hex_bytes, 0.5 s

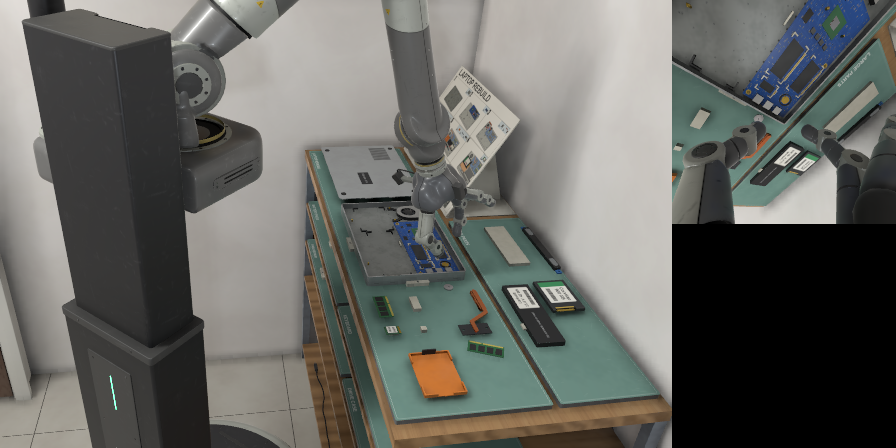R 270 727 1184, 31 95 9, 64 -28 72, 47, tips 0 -37 176, 30 126 155, 0 34 178, -30 126 155. Base. Camera 837, 2 51 86, 100 -5 0

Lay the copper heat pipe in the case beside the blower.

42F52684D88076BC4FB03800800800800800800800800800800800800800800800
